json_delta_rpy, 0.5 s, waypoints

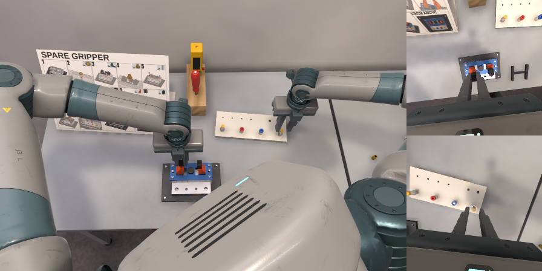R 476 -400 73, 0 0 -100, -29 -96 0, 30. L 431 -20 155, 0 0 -100, -29 -96 0, 14. Base. Camera 72 36 1053, 42 -15 -90, -31 -95 1

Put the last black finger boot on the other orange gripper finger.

{"right": {"position": {"x": 0.0, "y": 0.2, "z": 0.1}}, "left": {"position": {"x": -0.2, "y": 0.3, "z": -14.0}, "rotation": {"roll": -0.3, "pitch": -0.2, "yaw": 0.0}, "grip": 0.07}, "base": {"forward": -0.1, "left": 0.0, "turn_left": 0.0}}
